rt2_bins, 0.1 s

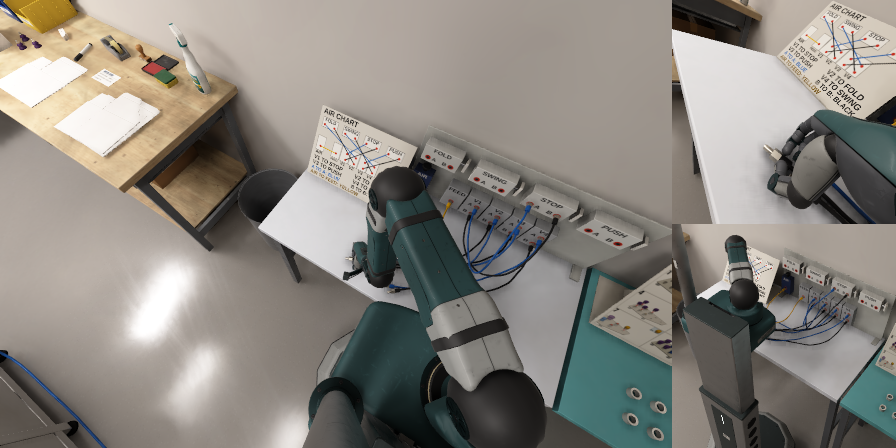R 325 323 852, -11 19 -98, 86 51 0, 3, tips 18 34 106, 18 61 107, 6 43 73. Base. Camera -6 204 1846, 38 22 -90, 50 -86 0

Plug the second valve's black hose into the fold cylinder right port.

0 127 128 128 137 132 116 242 128 128 128 128 128 128 128 128 128 128 128 128
